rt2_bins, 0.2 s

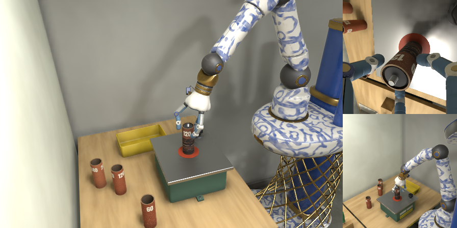R 520 1 974, 36 0 -93, -81 49 -31, 57, tips 0 -35 147, 32 19 146, -32 19 146. Base. Camera 878 802 1551, -30 -81 -50, -93 37 -4

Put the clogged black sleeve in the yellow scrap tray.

0 128 128 128 128 128 128 168 128 131 128 126 127 128 131 127 128 128 128 128
